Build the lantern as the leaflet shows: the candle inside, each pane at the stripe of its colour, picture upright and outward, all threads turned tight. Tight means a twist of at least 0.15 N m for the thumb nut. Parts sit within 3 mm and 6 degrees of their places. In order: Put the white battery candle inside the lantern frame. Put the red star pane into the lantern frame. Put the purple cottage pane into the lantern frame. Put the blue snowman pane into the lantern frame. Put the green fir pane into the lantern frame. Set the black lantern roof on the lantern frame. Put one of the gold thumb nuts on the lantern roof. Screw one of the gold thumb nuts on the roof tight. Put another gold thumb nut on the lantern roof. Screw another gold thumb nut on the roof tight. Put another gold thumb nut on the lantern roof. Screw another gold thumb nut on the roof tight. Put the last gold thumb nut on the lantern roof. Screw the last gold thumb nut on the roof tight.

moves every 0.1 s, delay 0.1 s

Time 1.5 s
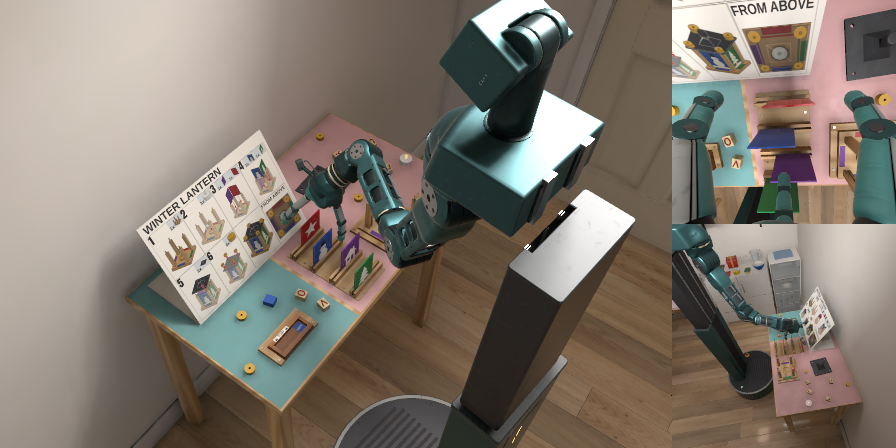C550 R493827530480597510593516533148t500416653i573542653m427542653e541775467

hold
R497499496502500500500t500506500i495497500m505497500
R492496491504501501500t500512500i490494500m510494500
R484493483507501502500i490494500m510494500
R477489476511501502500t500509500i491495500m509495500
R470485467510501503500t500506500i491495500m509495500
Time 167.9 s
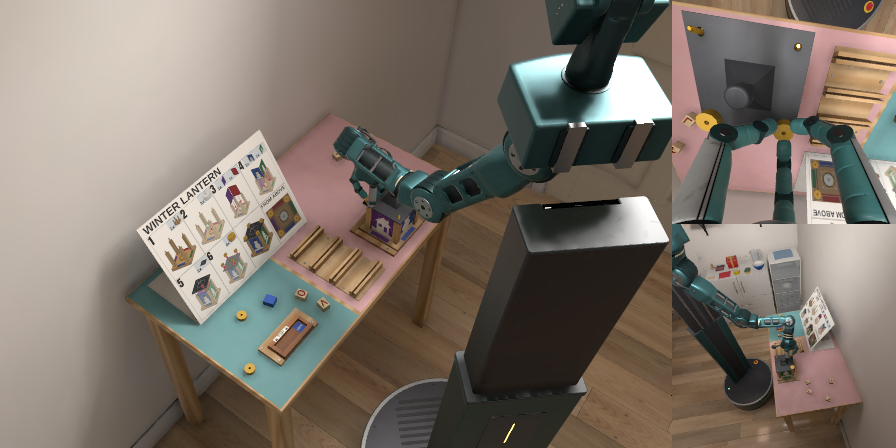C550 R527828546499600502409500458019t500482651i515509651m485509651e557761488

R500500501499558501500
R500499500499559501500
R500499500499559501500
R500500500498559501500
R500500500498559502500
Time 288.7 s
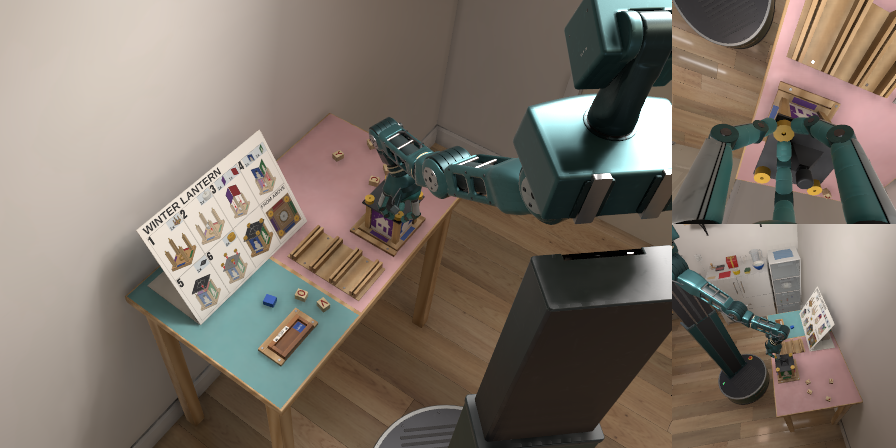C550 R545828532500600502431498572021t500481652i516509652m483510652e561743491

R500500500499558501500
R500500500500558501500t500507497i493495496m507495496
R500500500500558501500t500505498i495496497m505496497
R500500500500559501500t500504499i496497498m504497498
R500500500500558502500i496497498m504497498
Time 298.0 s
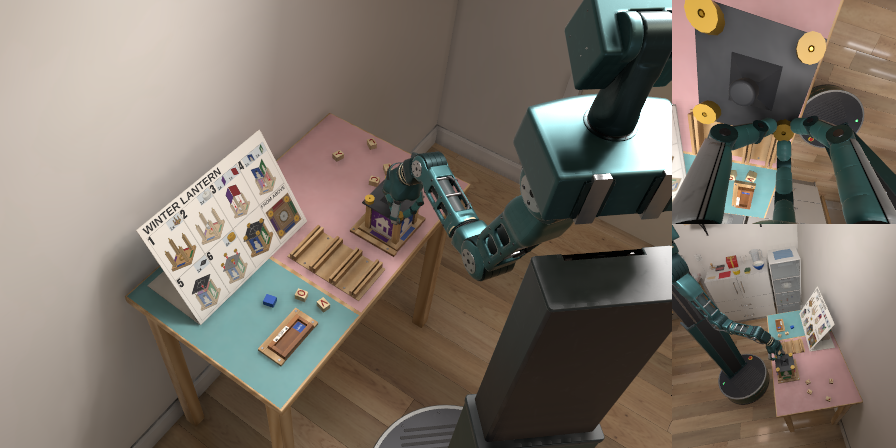C550 R545828532499600500561501420020t500481652i515509652m484509652e580770457

R499499500501498499500t500507497i490494495m509495496
R499498500501494499500t500503499i496498499m503498499
R499498500501485499500t500499500i501500500m499500500
R500497500501474500500t500499500
R500497500500459500500t500498500i501501500m498501500
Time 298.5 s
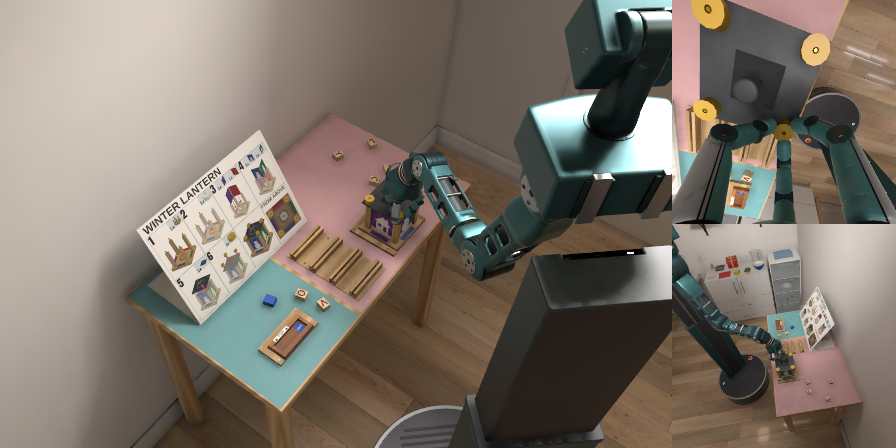C550 R545828532499600500565501424021t500481652i516509653m484509652e581770457

R500497501500447499500t500498500i501501499m498501500
R500498501500441499500t500497499i502501499m497502500
R500499501500439500500t500498500
R500500501500439500500i503502500m498501500
R500500501500439500500t500499500m498501500
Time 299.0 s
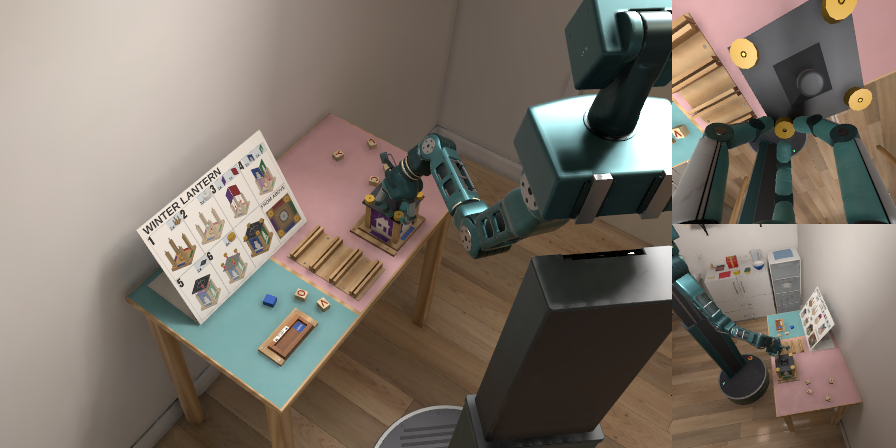C550 R545827532500600501600500507028t500477652i519511652m481511652e580765469

R500500501500439500500t500499500
R500499500500439499500
R500499500500439499500
R499499500500439499500
R499499500500439499500
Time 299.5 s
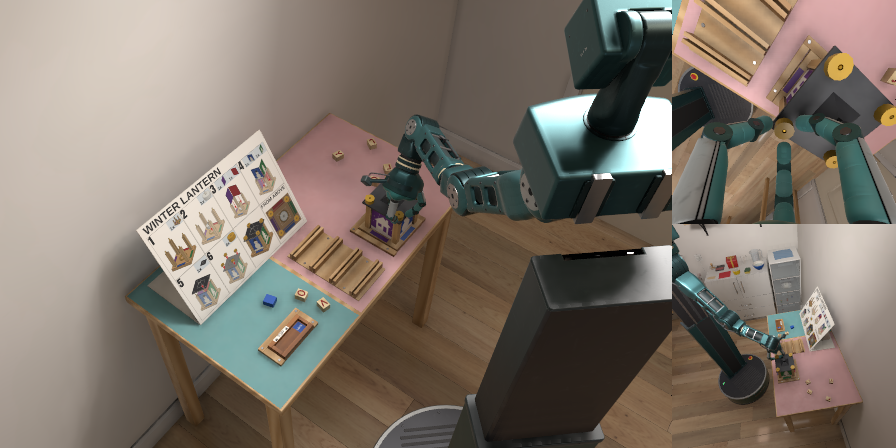C550 R545827532499600502541499591032t500476652i521512652m479512652e572752487

R500500500500439499500
R500500500500439499500
R499499500500439499500
R499500499501439499500
R500500499502439499500
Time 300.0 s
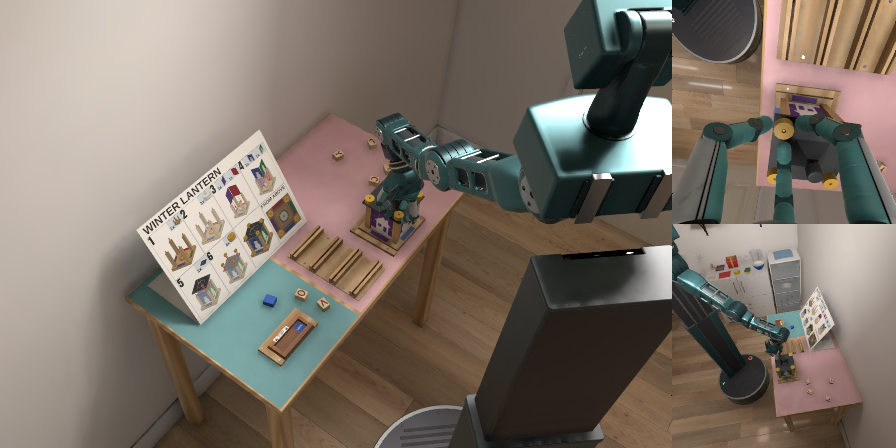C550 R545827533498600500440499580032t500476652i521512652m479512652e561743492

R500501499502439499500
R500500500501439499500
R500501500501439499500
R500501500502439499500
R500501500502439500500
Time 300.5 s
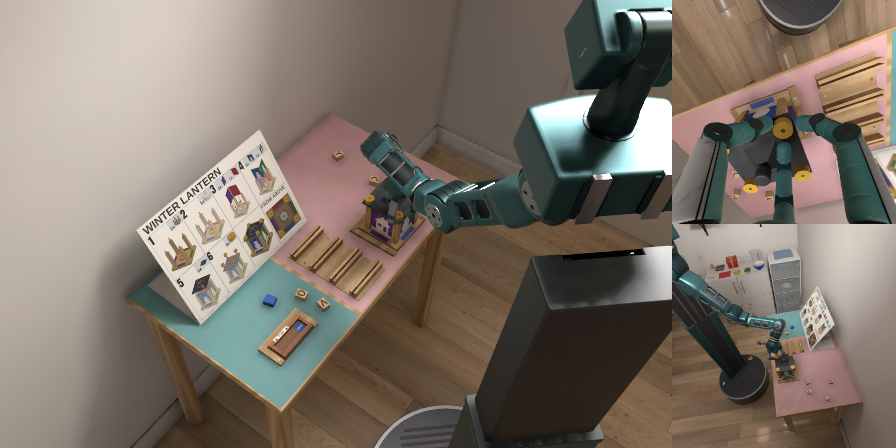C550 R545827532499600500401499485032t500476652i521512652m479512652e563758475

R500501500501439500500
R501502499501440500500
R501502499501440500500
R500502500501441500500
R500502501501445501500
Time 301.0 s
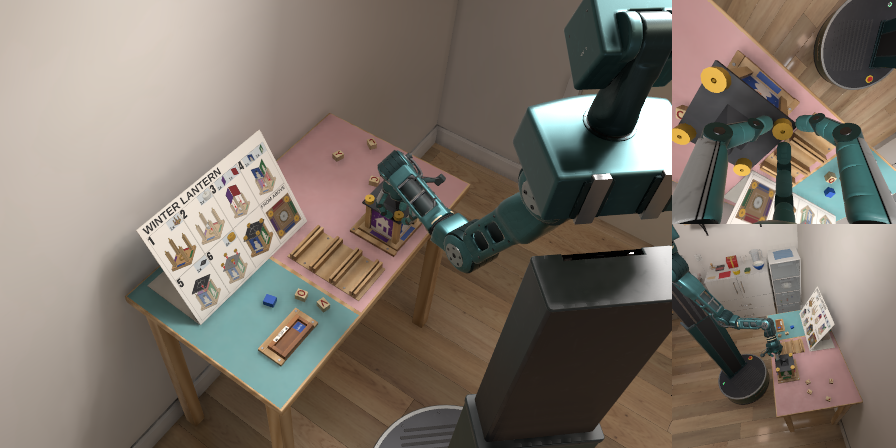C550 R545828532500600499466500406032t500476652i522512652m479512652e573768460

R500502501502462501500
R500501501501483501500
hold
hold
hold
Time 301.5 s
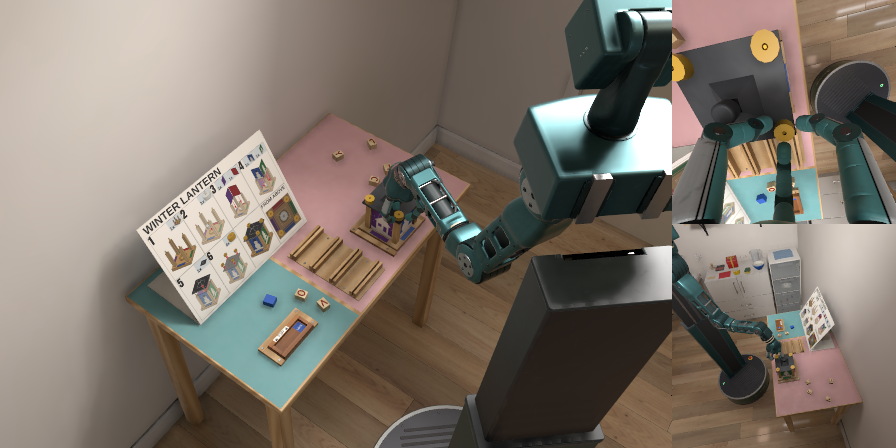C550 R545828533500600501520501402032t500476652i522512652m479512652e578770456

hold
R501499500500501501500t500503500i496498500m503498500
R501499499501503501500t500504500
R500499499500504500500i496498500
R500500500500505500500t500500501i499499499m501500500
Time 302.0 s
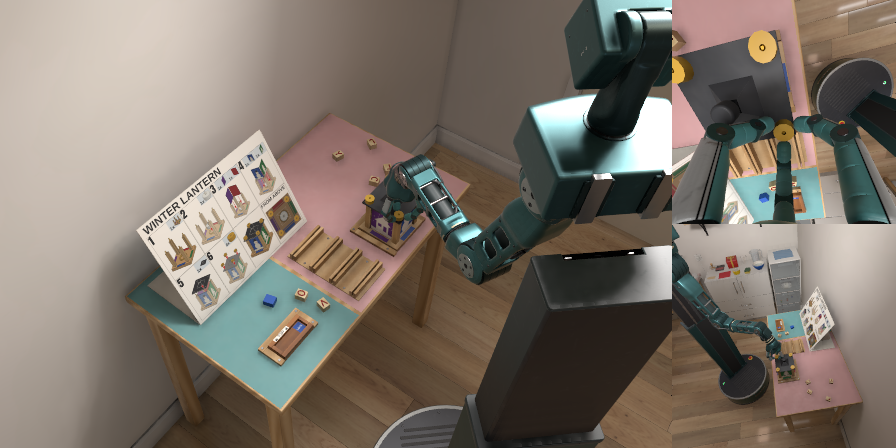C550 R545828532499600501517502402026t500479652i519511652m481511652e578771455

R500500501500510500500t500508497i489494495m510494496
R500500500500516500500t500518491i477487486m522487487
R499499500500525500500t500522488i474485483m526485483
R499499500500535501500t500516492i481489488m519489488
R499499500499546501500m520489488
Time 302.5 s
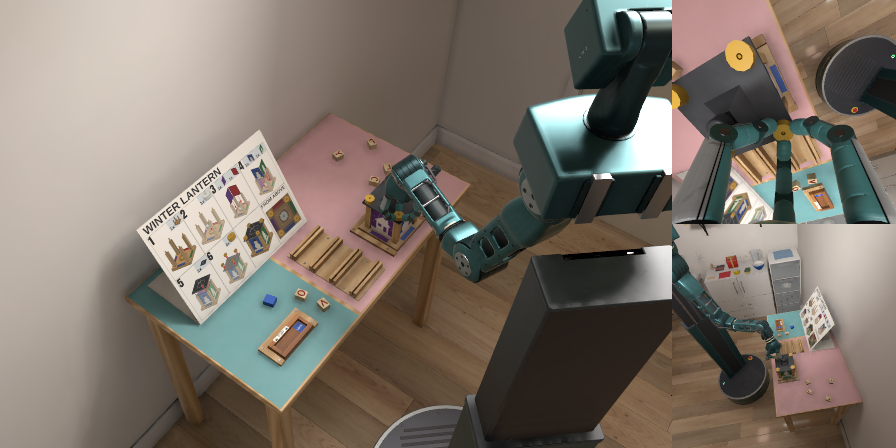C550 R545828532499600501495501400019t500481651i515509651m484509651e577770456

R499499500499554501500t500516492i480488488
R499499500499558500500t500518491i478487486m523487486
R500499500499559500500t500519490i476486484m524486484
R500499500499559500500i477486485
R500499500499558500500
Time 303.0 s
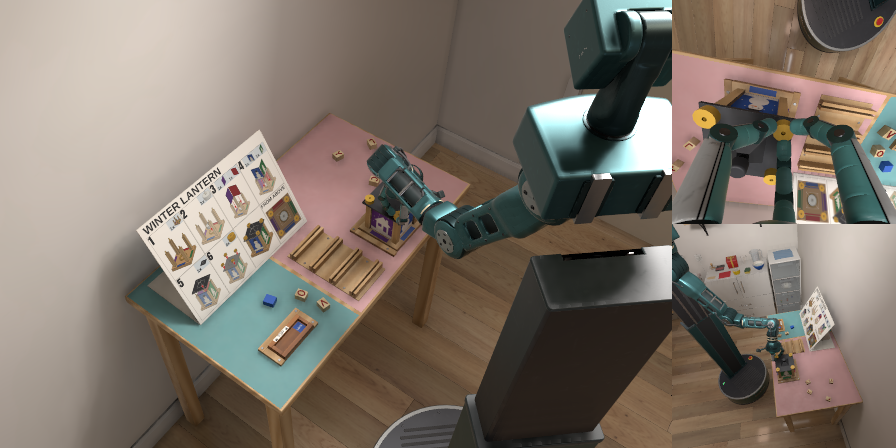C550 R545828532498600501412499453019t500482651i515508651m485509651e567764467

R500499500499558500500m523487485
R500499500499559501500
R500499500499559501500t500518491i478487486
R500499500499558501500
R501499500498558501500
